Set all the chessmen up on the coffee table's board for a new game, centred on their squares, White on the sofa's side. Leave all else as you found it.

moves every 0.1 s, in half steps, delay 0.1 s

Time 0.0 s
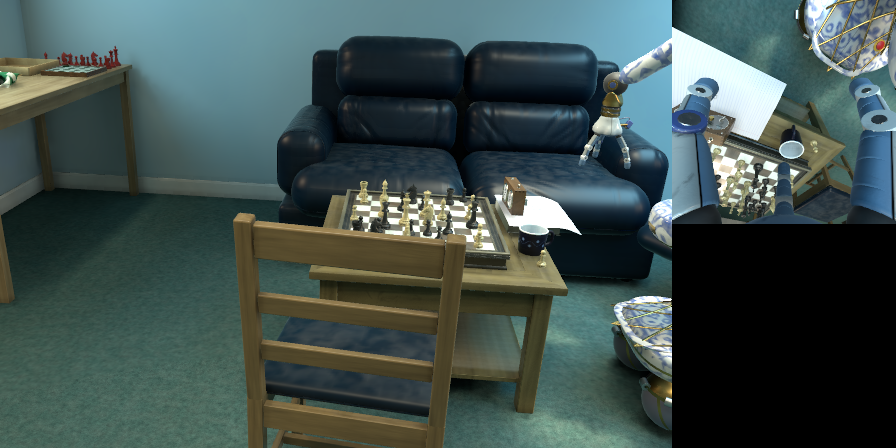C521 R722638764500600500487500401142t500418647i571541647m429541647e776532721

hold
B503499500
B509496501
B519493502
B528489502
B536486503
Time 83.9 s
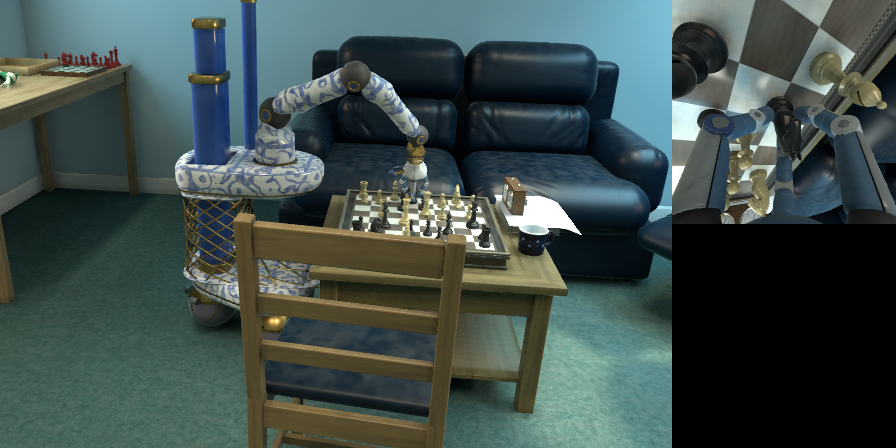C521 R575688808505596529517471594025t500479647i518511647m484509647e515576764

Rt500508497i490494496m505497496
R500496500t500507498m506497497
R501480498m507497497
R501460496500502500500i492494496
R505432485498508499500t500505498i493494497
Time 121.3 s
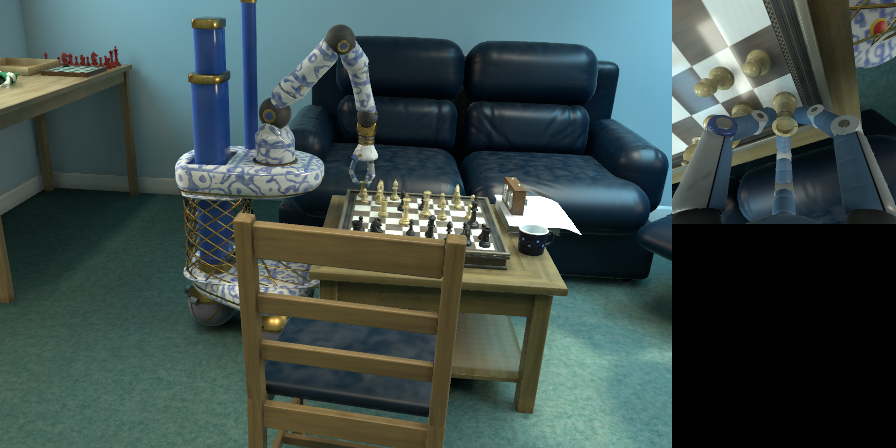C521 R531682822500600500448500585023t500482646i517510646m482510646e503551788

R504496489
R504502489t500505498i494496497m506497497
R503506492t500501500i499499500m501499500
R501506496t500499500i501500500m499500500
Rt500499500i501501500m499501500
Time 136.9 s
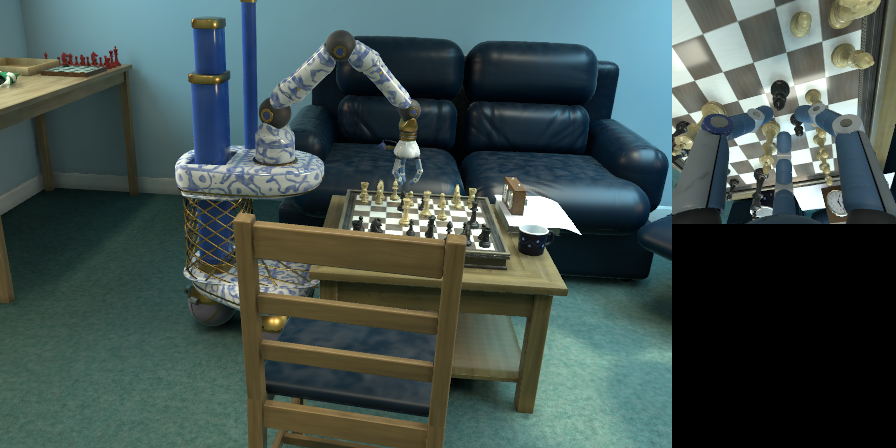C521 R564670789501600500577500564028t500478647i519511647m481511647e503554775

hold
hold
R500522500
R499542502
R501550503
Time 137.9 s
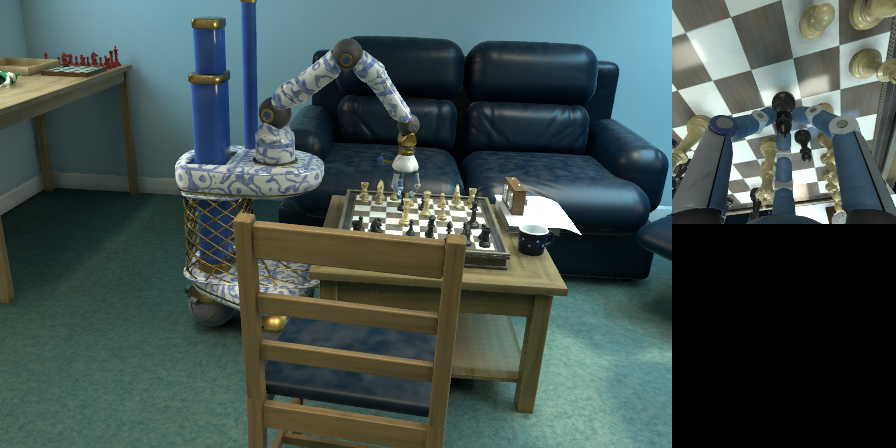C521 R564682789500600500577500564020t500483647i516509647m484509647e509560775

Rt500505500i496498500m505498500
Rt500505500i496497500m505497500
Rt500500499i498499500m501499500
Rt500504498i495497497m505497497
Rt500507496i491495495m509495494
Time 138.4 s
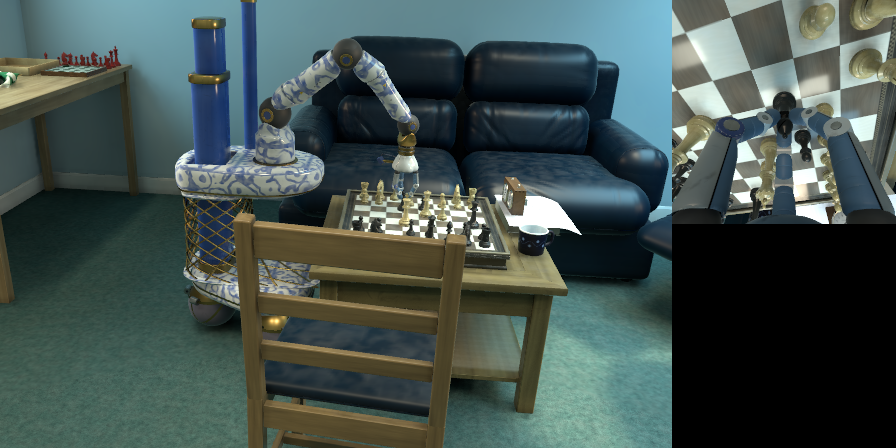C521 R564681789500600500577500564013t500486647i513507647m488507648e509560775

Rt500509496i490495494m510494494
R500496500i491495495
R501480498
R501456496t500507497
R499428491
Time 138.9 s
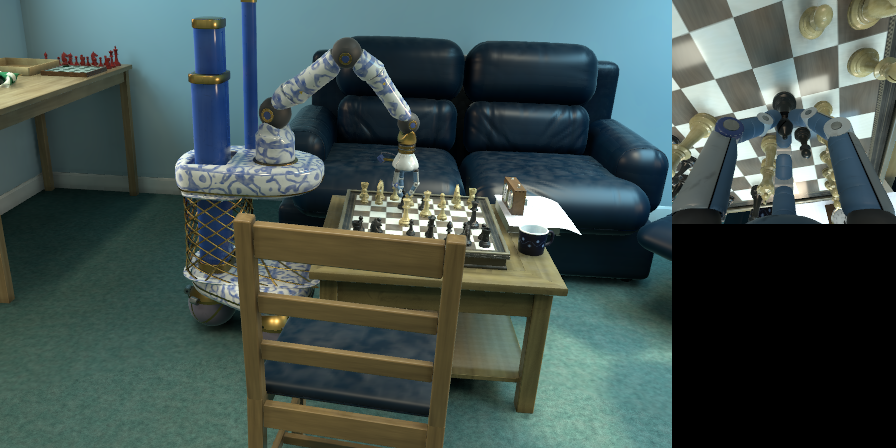C521 R564679788500600500577500564010t500488646i512507646m489506646e508559775

R496406482
R493400468500498500500
R492404450
R487422429501496503500
R483444411
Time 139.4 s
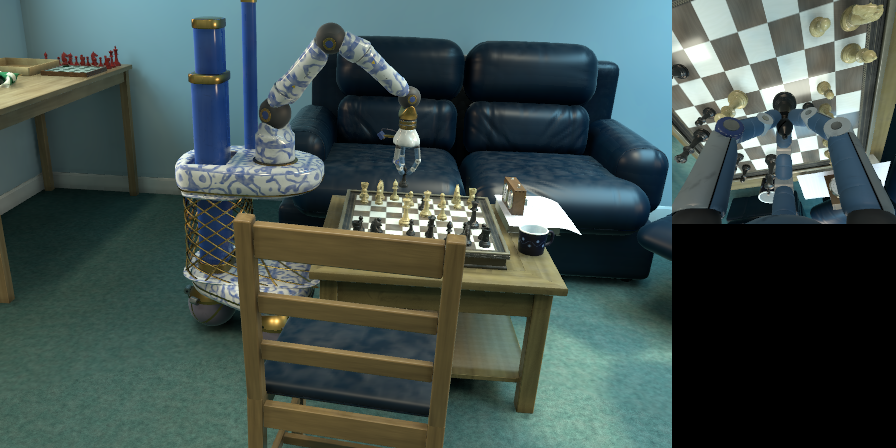C521 R562655780501600500576499565010t500488646i512507646m489506646e495548774

R482470398500496500500
R479492393500496500500
R478510390
R479522393499496502500e489522449
R479530393
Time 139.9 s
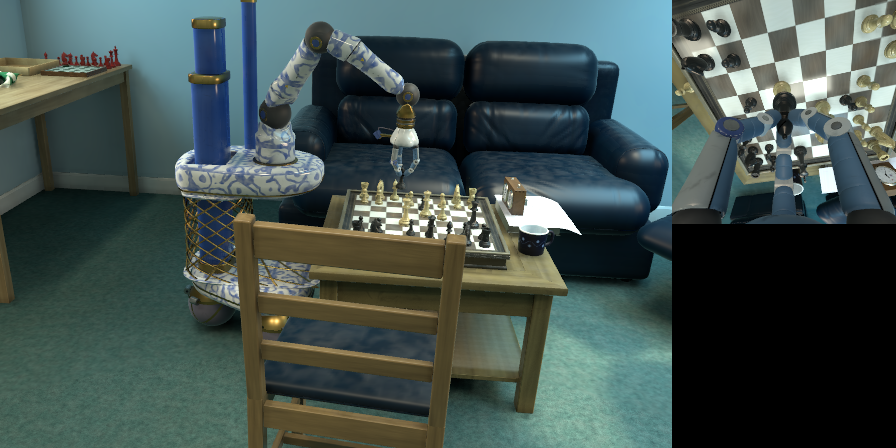C521 R556651753500600501574500568010t500488646i512507646m489506646e487547765

R481536395498496499500
R481544400
R482552404498496499500
R484566415
R487574431500498500500
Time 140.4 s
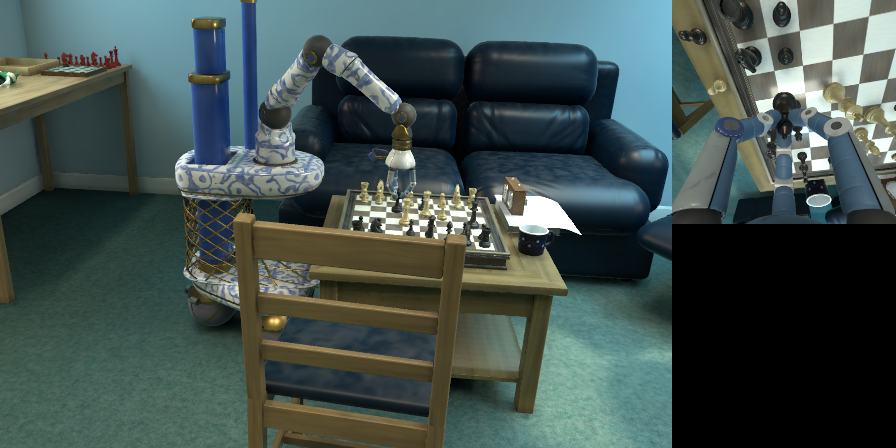C521 R551663726500600500571500570010t500488646i512507646m489506646e486556751

R490570456
R496556477
R500532494
hold
hold
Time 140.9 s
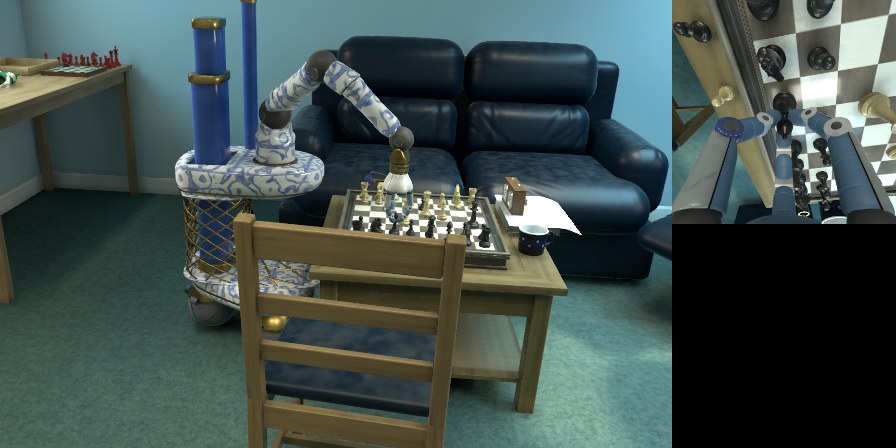C521 R550677717499600500571500571010t500488646i512507646m489506646e489566743

Ri492494495m510496495
R499500502
R500510500
R500518500
R502520501
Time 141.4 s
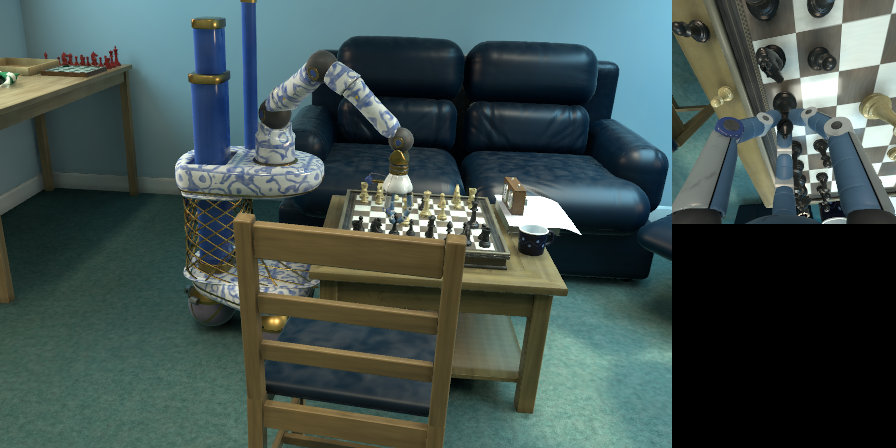C521 R550678717499600500571500571010t500488646i512507646m489507646e489567743

R502518501t500505497i493496496m507496496
R500514500t500502499i498498499m502499499
R498508499t500499500i501500500m499500500
Rt500499500i501501500m499501500
R500502500t500498500i501501500m498501500
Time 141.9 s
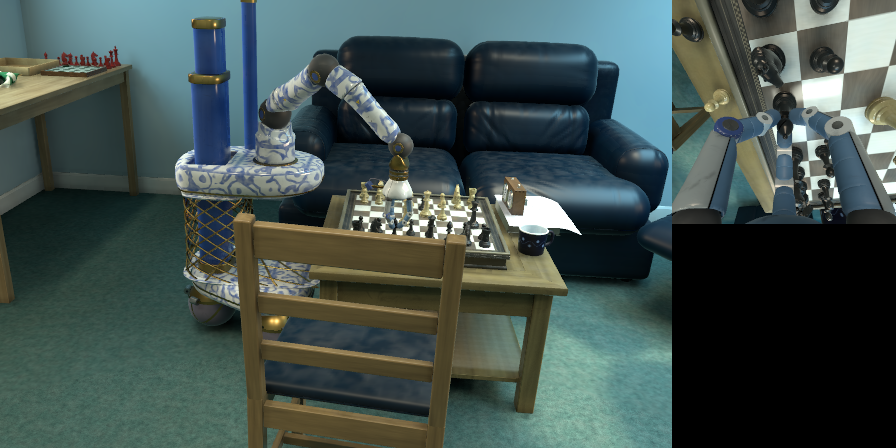C521 R550682717500600500571500571013t500487647i514507647m488508647e491569742

Rt500498500i502501500m498501500
R500500500t500493500i505503500m495503500
Rt500491500i508505500m494503500
Rt500494500i505503500
Ri501501500
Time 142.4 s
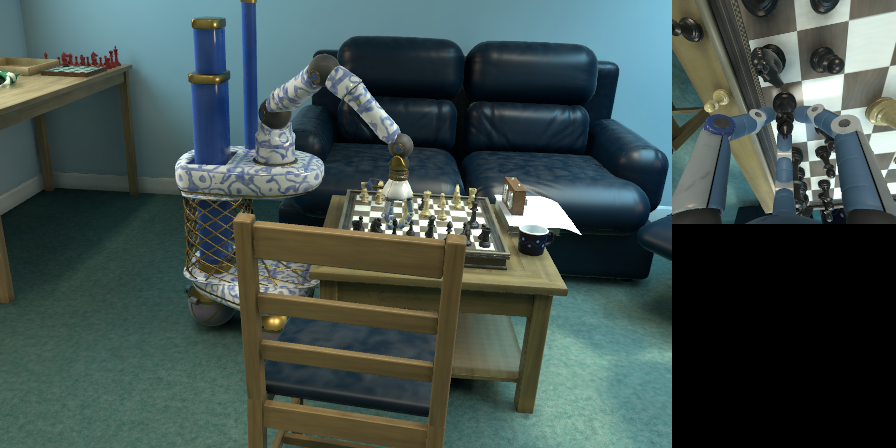C521 R550682717500600500571500571027t500478646i519511646m483510647e491569742

R499486502
R499468504t500501500i499500500m500499500
R488450515500508500500t500502499i498499499m503498499
R473440533500518500500t500501500i500500501m500499500
R459456553500530500500t500502499i498499499m502499499
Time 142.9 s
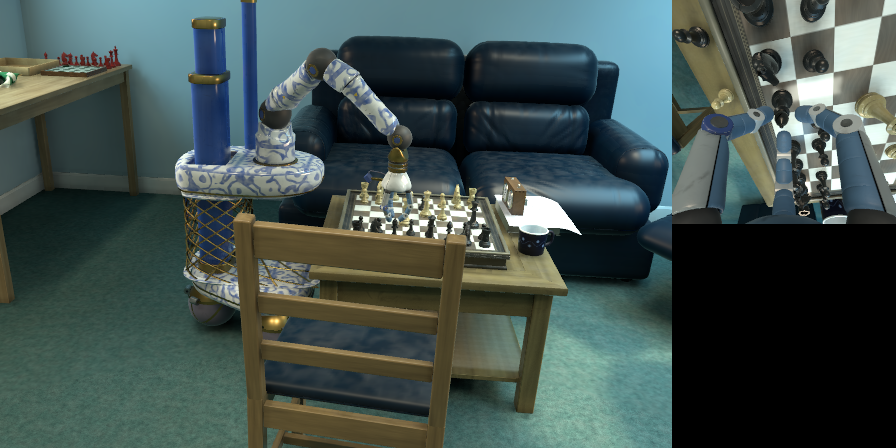C521 R548674720500600500574500568026t500479646i519511646m482510646e489565744

R450492567500538500500t500504499i494496498m506497498
R458522557502532501500t500500501i499499500m499501500
R473536535502518501500t500499501
R488530515502508501500t500498501
hold
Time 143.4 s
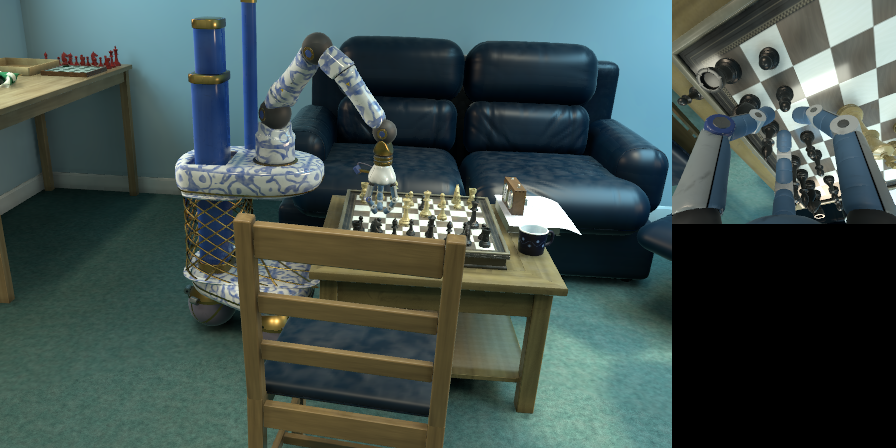C521 R539676732500600500588500548024t500480647i517510646m483510646e485554752

Ri501501500
hold
R500500500
R500510500
R500526500e509516488
R500532500e511518487
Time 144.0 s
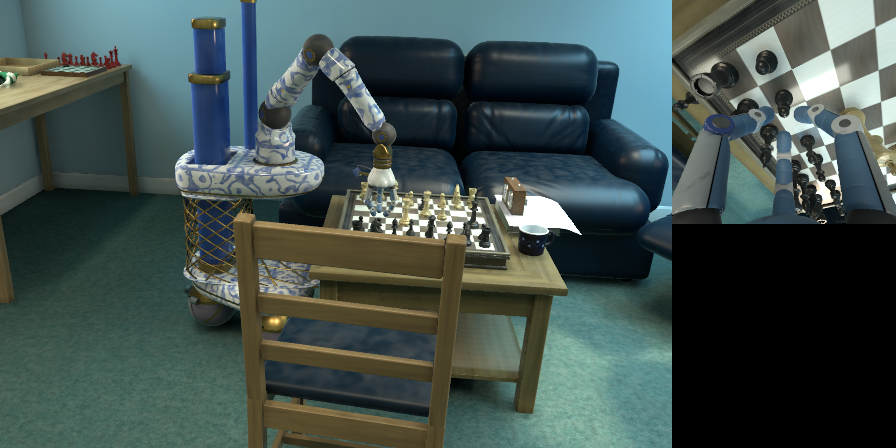C521 R538678732500600500588500548026t500479647i518511646m482511646e486555752

R499530502t500501500e512516490
R499522502t500505500i496498500m503498500e511512493
R500514500e508508496
Rt500505500i496498500m503498500e503504499
Rt500505500i496497500m504498500
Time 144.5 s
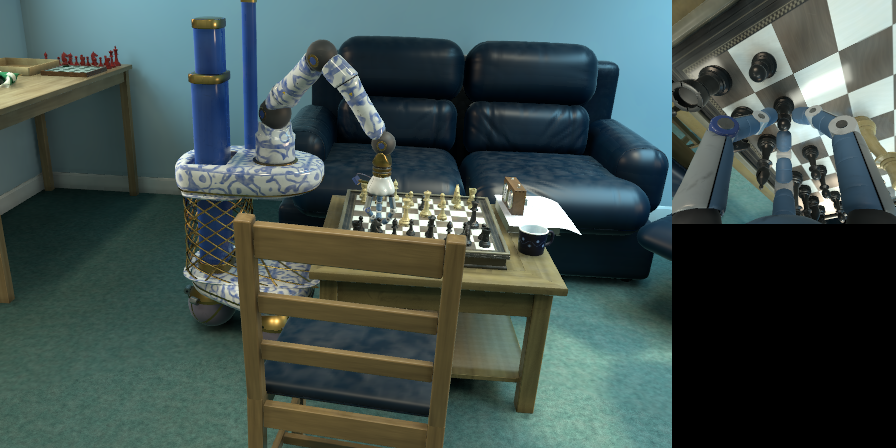C521 R538684732500600500588500548019t500484647i515509646m484509646e489559749

R500500500t500505500i496497500
Rt500505500i496497500m504498500
Rt500505500i495498500m504498500
Rt500502499i497498499m502499499
Rt500505496i493496495m506496496
Rt500508495i490494493m509494494
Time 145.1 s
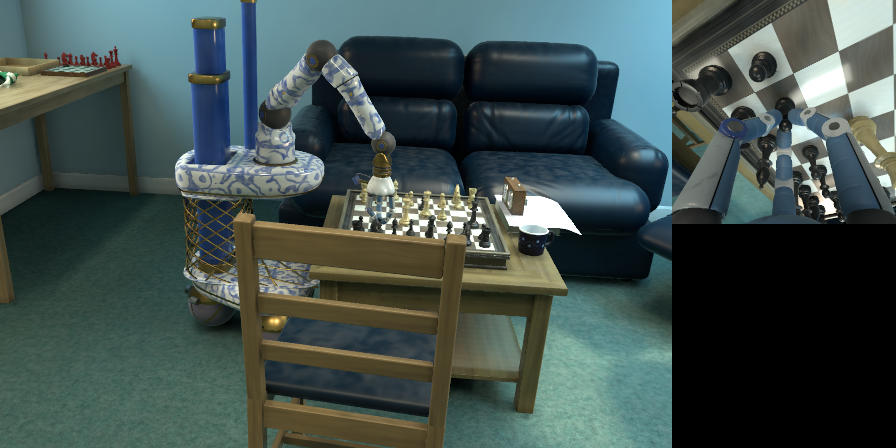C521 R538684732500600500588500548011t500489648i512507648m487508647e489559749

Rm509495495
R499496502
R497492501t500505498i493496497m506497497
R491494501i494496497
R486500503t500504498i495497497m505497498
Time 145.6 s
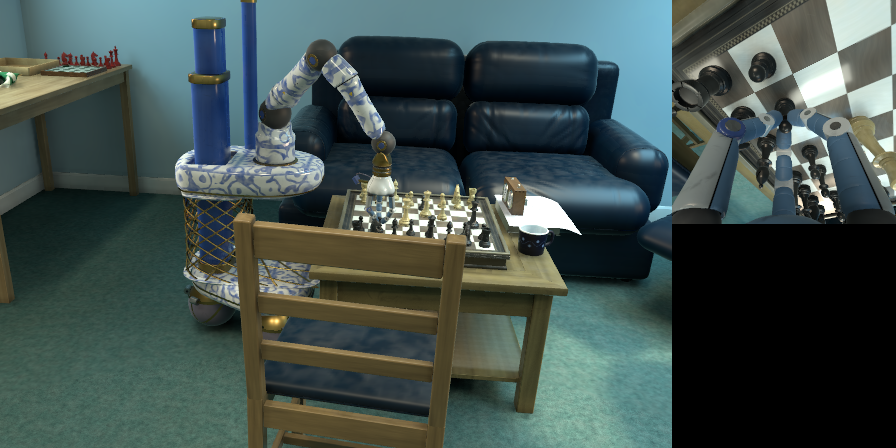C521 R538684733500600500588500548009t500489646i511506646m488507646e488559750

R489504502t500502499i497498499m502499499
R496506501t500500499i500500499m500500499
Rt500499500i501501500m499500500
Rt500498500i501501500m499501500
Rt500498500i502501500m498501500
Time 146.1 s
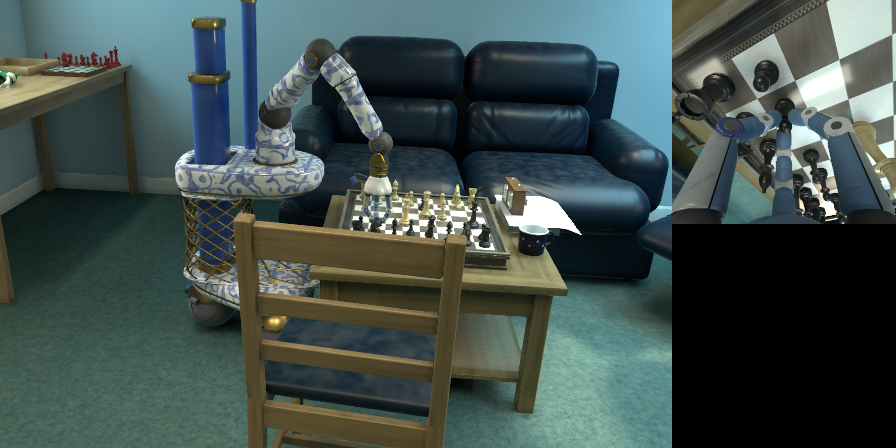C521 R536684733500600500588500548012t500488646i513507646m486508646e488558750

Rt500496500i503502500m497502500
Rt500493500i505503500m495503500
Rm497502500
Rt500496500
R500496500t500498500
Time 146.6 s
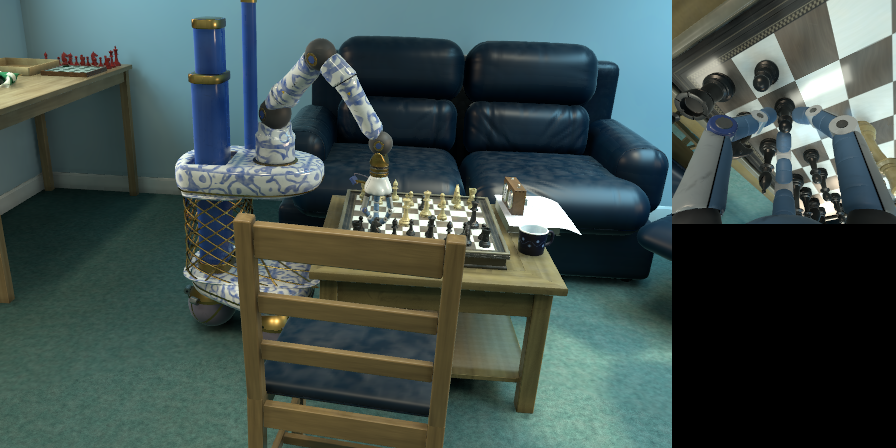C521 R536684733500600500588500548024t500481646i517510646m482510646e488558750

R501482498m500500501
R499466491500498500500t500495500i504502500m496502501
R496448477500494500500t500493500i506504500m494503500
R493442459500490500500m495503500
R494452440500486500500
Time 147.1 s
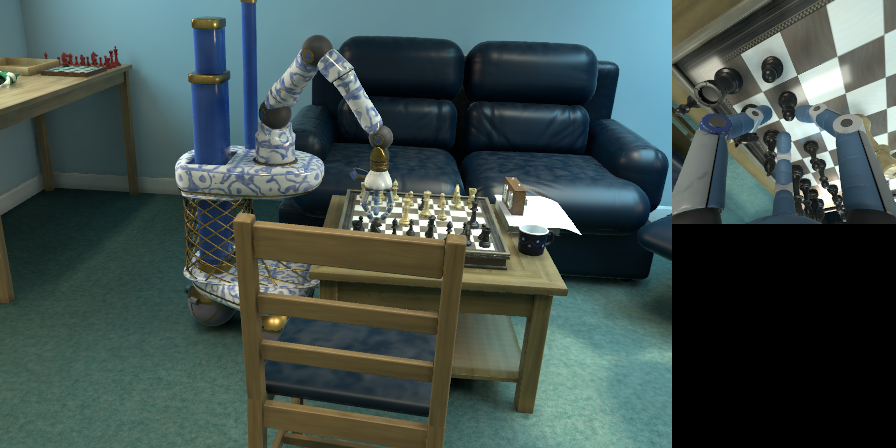C521 R536678731500600500587500549033t500475647i521512647m479512647e484555751

R493470436500484500500
R493494449500486500500i501500500
R495506468
R499506485
hold
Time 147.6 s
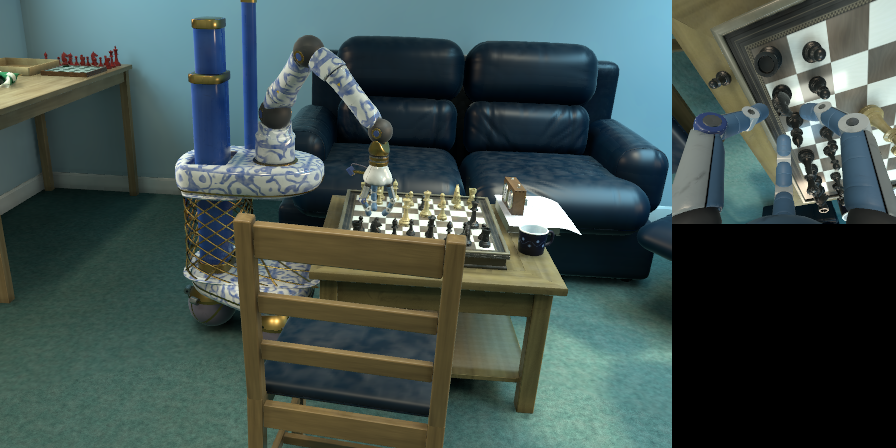C521 R534672718500600501581500559039t500472647i524514647m476514647e479556746

R500500500
hold
R500508500500498500500
R500526500
R500544500
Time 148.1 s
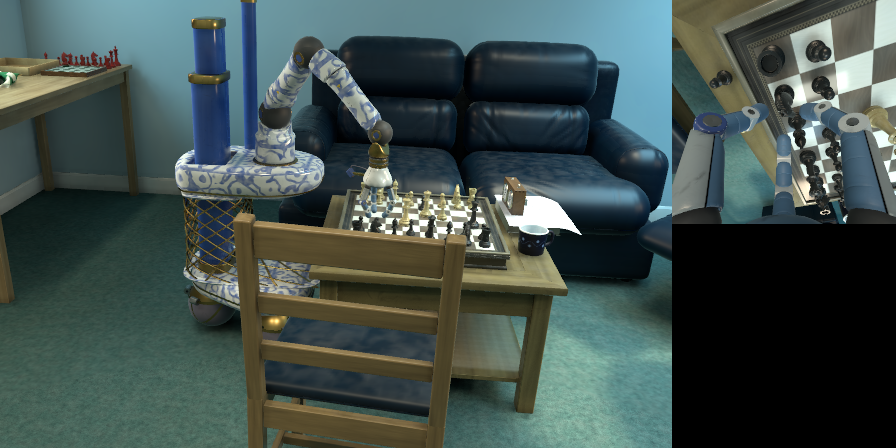C521 R534673717500600500580500560039t500472647i524514647m476514647e479557746

R499556502
R501558503
R502548501
R500534500t500504500i496498500m504498500
R499520502t500505500
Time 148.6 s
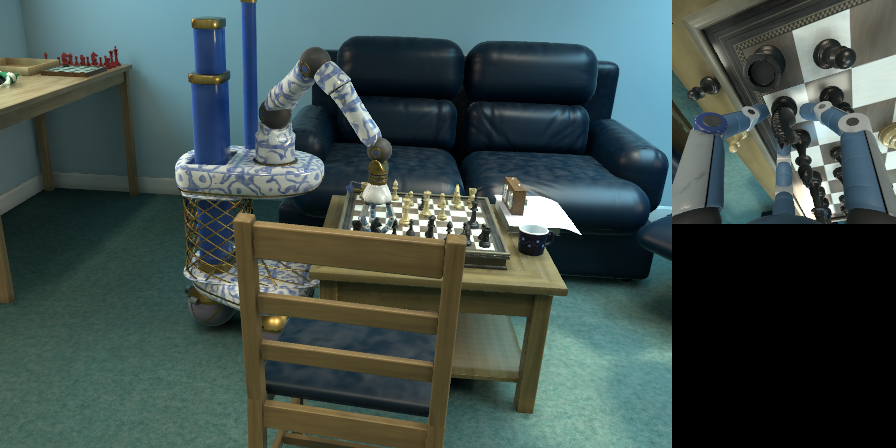C521 R534686717500600500580500560039t500472647i524514647m476514647e484564742

R500510500t500505500i496497500m504497500
Rt500505500i496497500m504497500
Rt500505500i496497500m504497500
Rt500505500i495498500m505498500
Rt500505500i495498500m505498500
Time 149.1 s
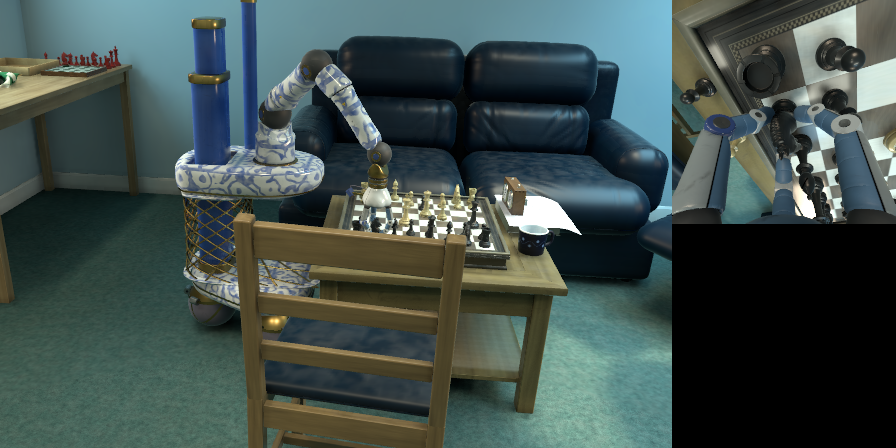C521 R534689717500600500580500560024t500481647i518510647m482510647e485565741

Rt500501500i498499500m501500500
Rt500503498i495497497m505497497
Rt500506497i491495495m509495495
Rt500508496i490494494m511494494
R500494500t500507497i491495495
